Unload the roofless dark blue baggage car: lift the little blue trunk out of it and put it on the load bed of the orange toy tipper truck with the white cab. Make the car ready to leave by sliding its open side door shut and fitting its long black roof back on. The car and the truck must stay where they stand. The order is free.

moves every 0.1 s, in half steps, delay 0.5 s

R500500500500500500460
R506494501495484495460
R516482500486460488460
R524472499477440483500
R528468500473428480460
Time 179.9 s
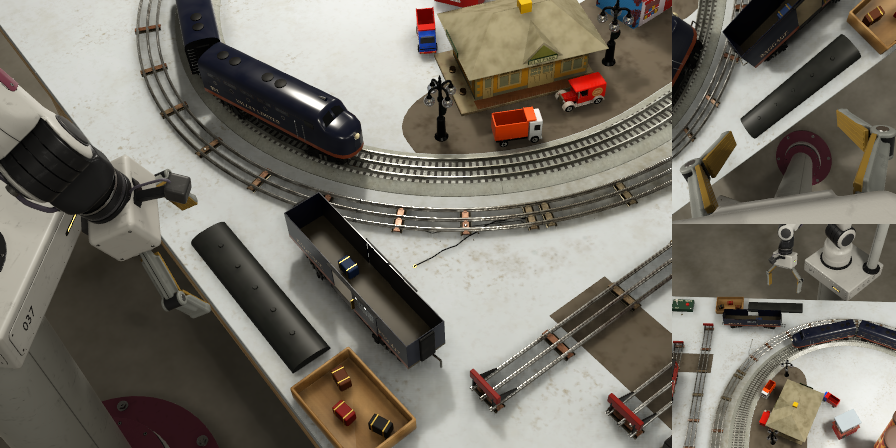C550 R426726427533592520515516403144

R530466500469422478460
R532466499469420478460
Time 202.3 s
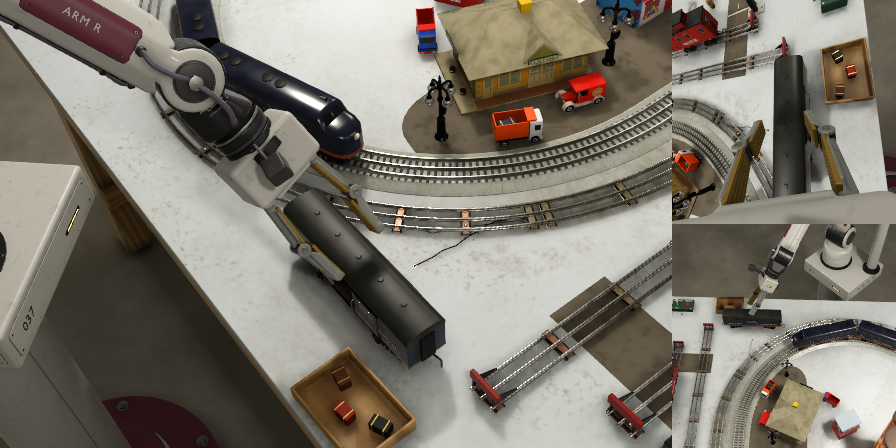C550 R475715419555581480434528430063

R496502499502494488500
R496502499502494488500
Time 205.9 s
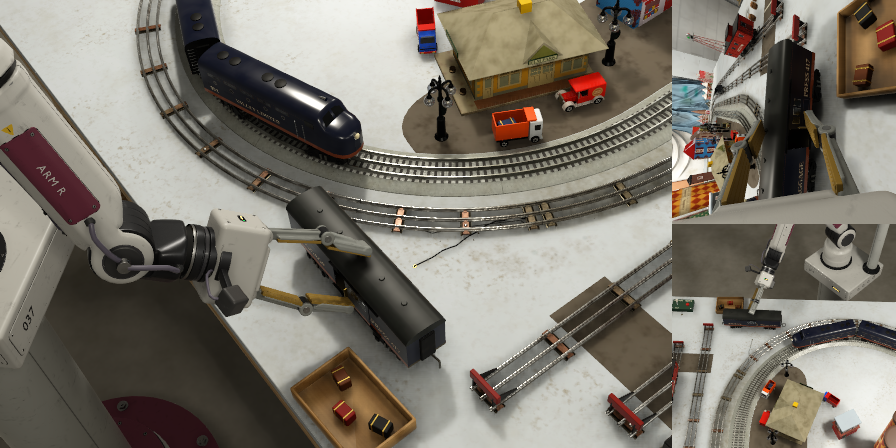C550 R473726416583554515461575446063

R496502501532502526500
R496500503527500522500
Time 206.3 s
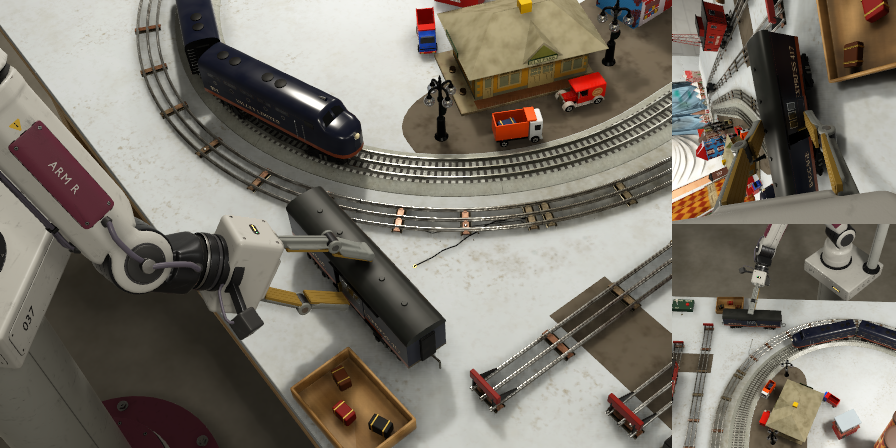C550 R473727416574561528449578464063

R496502501516502514500
R496502501514502512500
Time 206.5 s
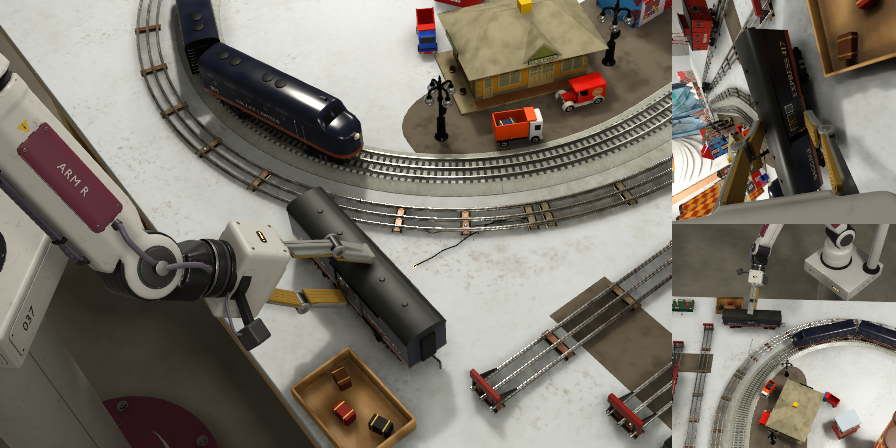C550 R473727416569563534444577472063

R498502500512502510500
hold
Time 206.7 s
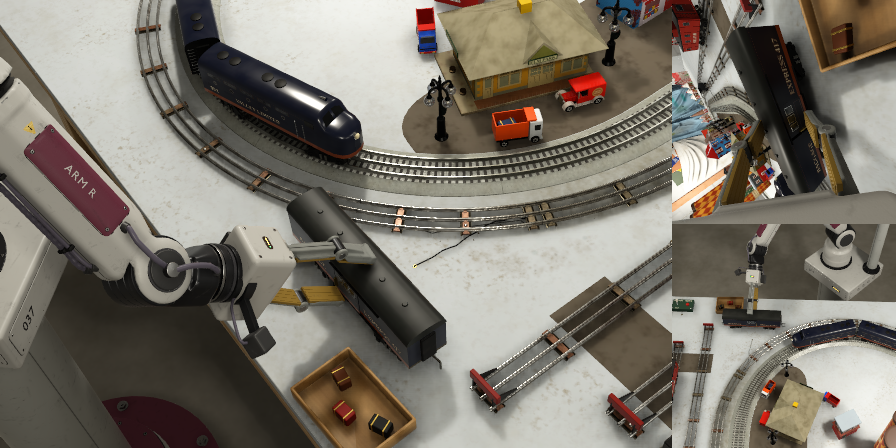C550 R473727416566564539439576478063

R498504500505500505500
hold
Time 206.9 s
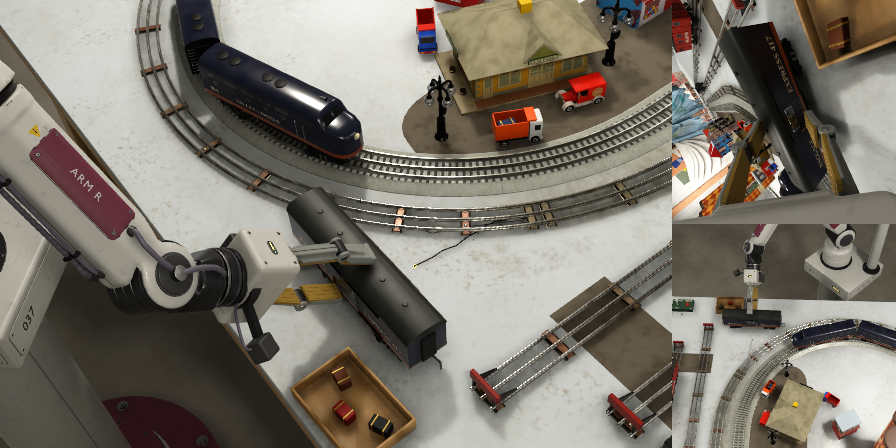C550 R472727416563565543436575482063

hold
hold
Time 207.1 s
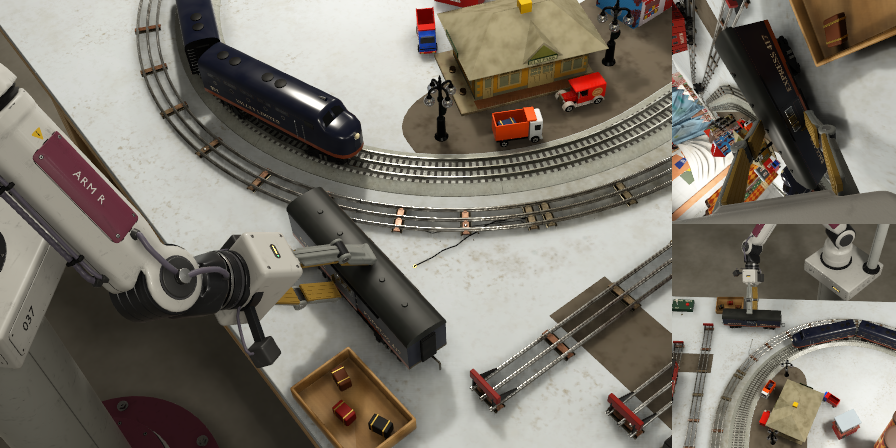C550 R472726417561565546434573485063

R498502500498500500500
R496498499496500499500
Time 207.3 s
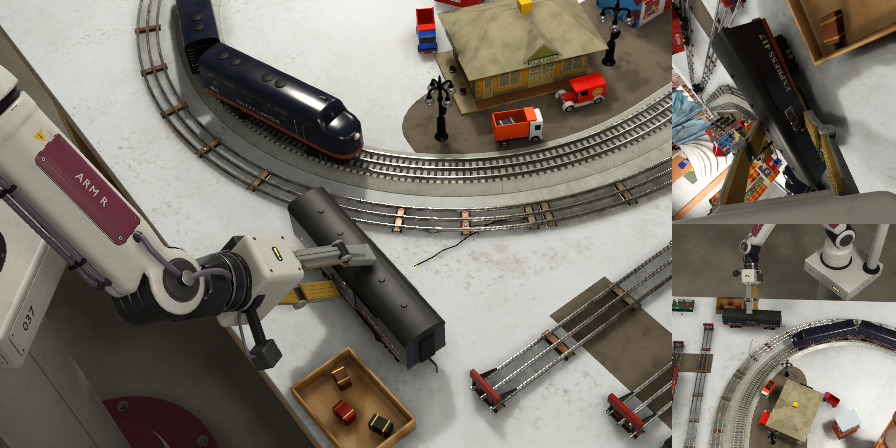C550 R472726416560565547432573487063

R491488495493500497500
R484476488492500497500
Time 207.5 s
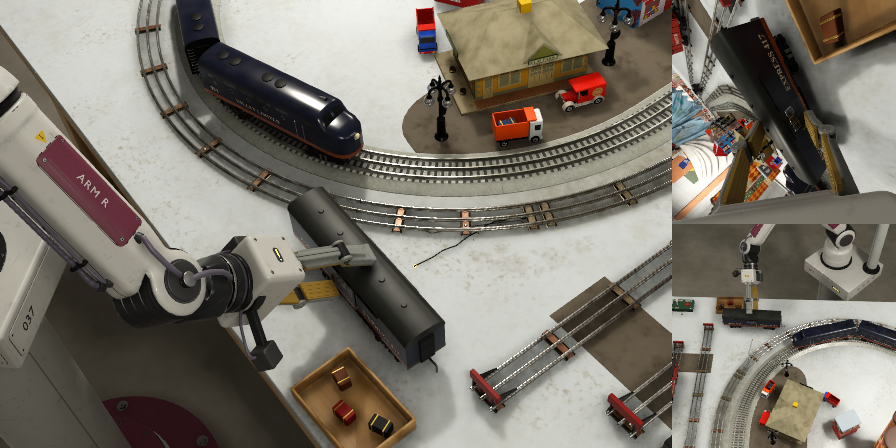C550 R472726417560564548432572488063

R468458476
R453444466496500499500
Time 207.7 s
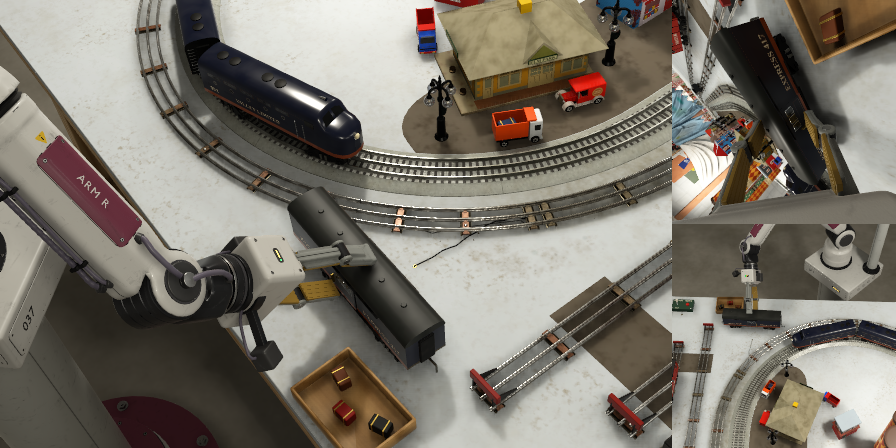C550 R472726417560564548432572488063

R442434460
R440434458
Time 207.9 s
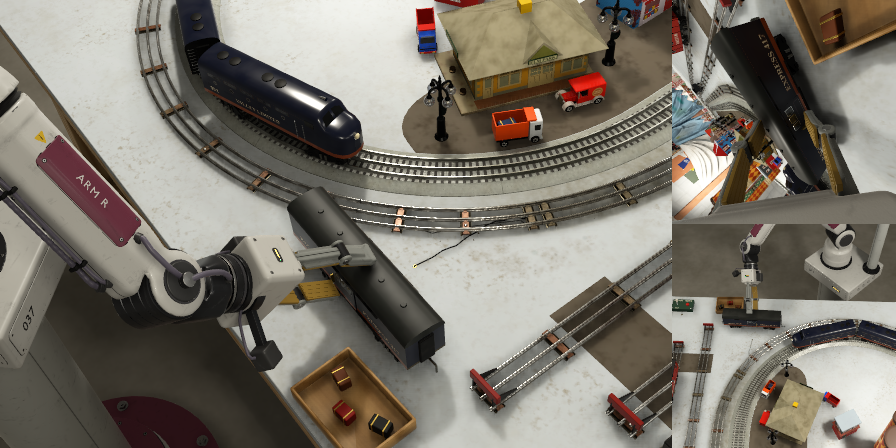C550 R472726416560564548432572487063

R455452470
hold
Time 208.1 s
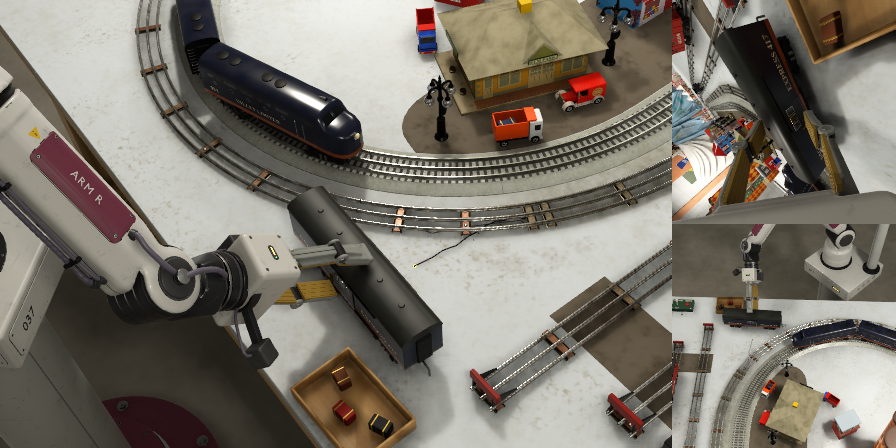C550 R471725416560565546433573486063

hold
hold
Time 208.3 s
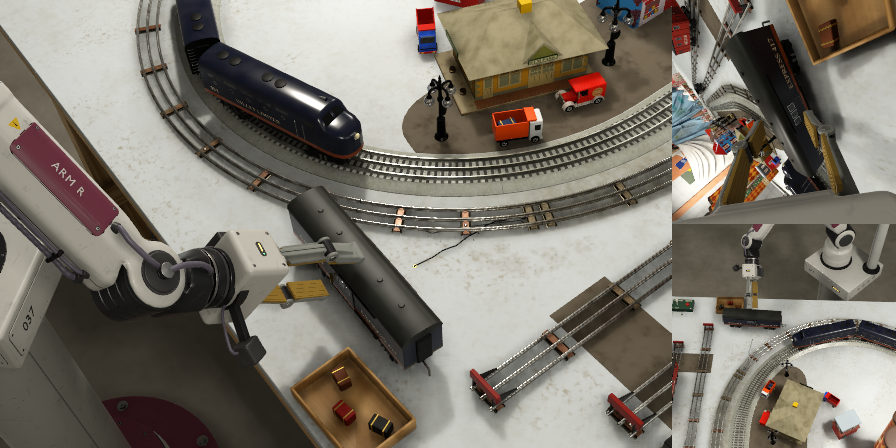C550 R468721414561565545433573485063

hold
R500498500
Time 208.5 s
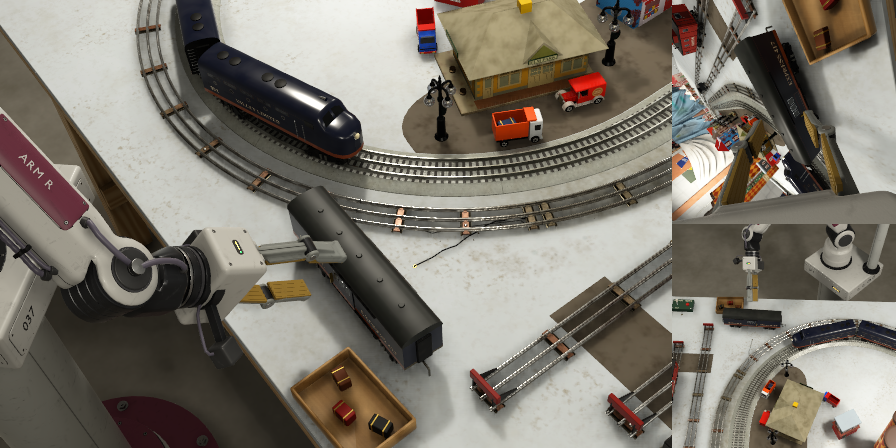C550 R463715410561565545434573484063

hold
hold
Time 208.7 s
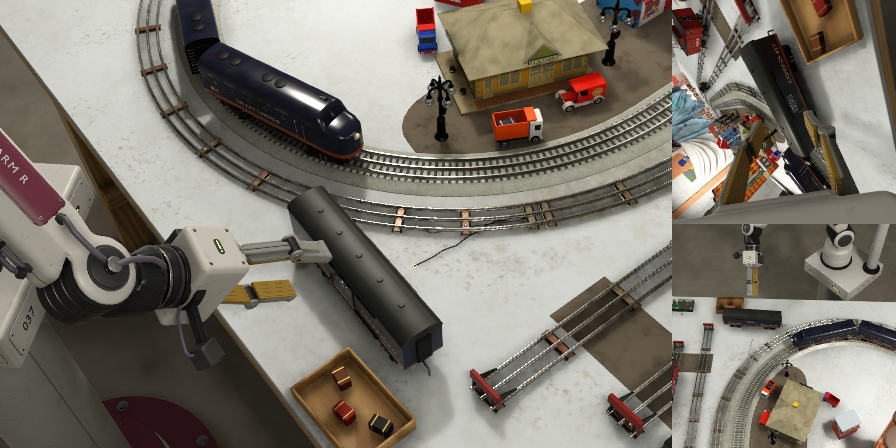C550 R460712408561565545434573484063

R500500500
hold
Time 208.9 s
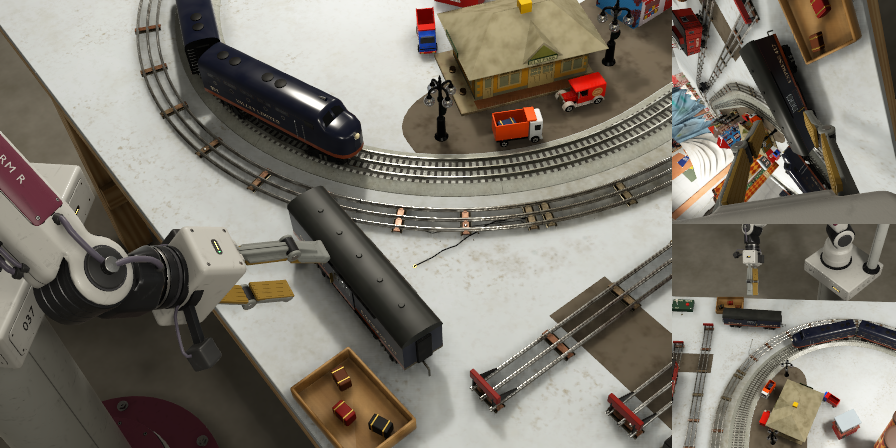C550 R460712408561565545433573484063

hold
hold
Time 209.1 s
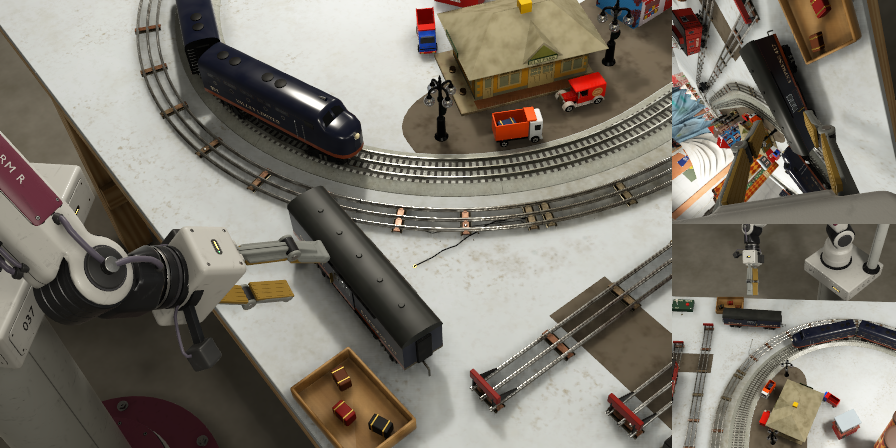C550 R460712408561565545433573484063

hold
hold
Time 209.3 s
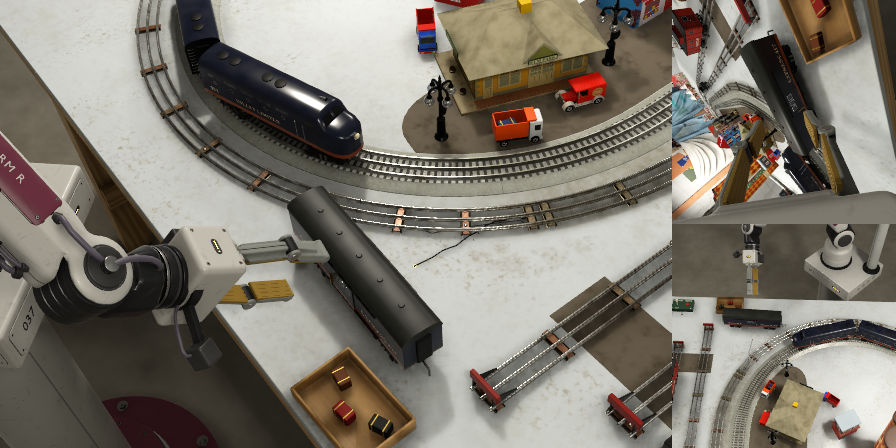C550 R460712408561565545433573484063

hold
hold
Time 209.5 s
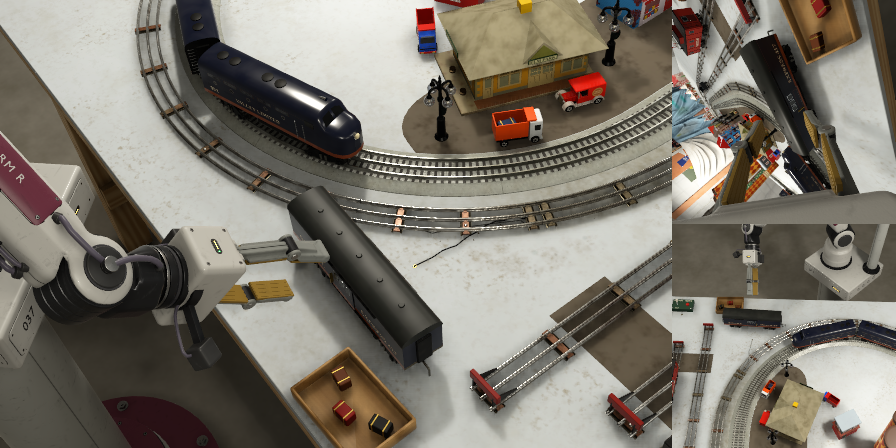C550 R460712408561565545433573484063

done
